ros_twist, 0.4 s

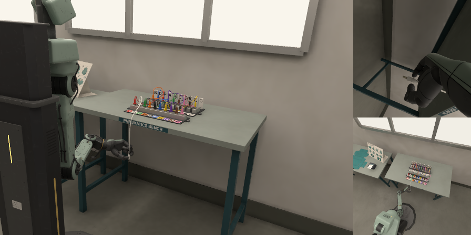R 536 -89 630, -4 -93 -37, 100 -4 1, 13, tips 22 34 128, 23 79 130, 8 53 89, -13 48 79. Base. Camera -843 -838 1400, 90 31 -31, 34 -94 7

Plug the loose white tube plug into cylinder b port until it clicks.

twist: {linear: {x: -0.002, y: -0.021, z: -0.002}, angular: {x: 0.00, y: 0.00, z: 0.00}}
gripper: {position: 0.013}
thumb: {thumb_x: 0.000, thumb_y: 0.000, thumb_z: 0.000}
index: {index_x: 0.000, index_y: 0.000, index_z: 0.000}
middle: {middle_x: 0.000, middle_y: 0.000, middle_z: 0.000}
ring: {ring_x: 0.000, ring_y: 0.000, ring_z: 0.000}
cmd_vel: {linear: {x: 0.000, y: 0.000}, angular: {z: 0.000}}
